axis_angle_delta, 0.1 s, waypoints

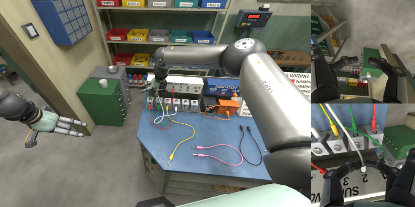R 725 -142 988, 35 0 -94, 29 95 11, 5, tips 0 -12 127, 23 103 129, 0 11 131, -23 101 130. L 489 340 1038, 21 -4 -98, 17 99 -1, 21, tips 0 20 129, 23 -101 131, 0 -19 131, -23 -102 129. Base. Camera 130 -13 1515, 68 -13 -72, -19 -98 0

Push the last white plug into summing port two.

right position: 0.9 -0.3 0.0; rotation: 0.92 0.25 -0.30 0.2; gripper: 0.6; thumb: 0.0 -0.1 0.2; index: 0.0 0.0 0.0; middle: 0.0 0.1 0.0; ring: 0.0 0.2 -0.2
left position: 0.1 -0.1 0.0; rotation: -0.87 0.48 -0.10 0.2; gripper: 2.2; thumb: 0.0 0.0 0.0; index: 0.0 -0.2 -0.2; middle: 0.0 0.1 0.0; ring: 0.0 0.0 0.0
base: 0.0 0.0 0.0
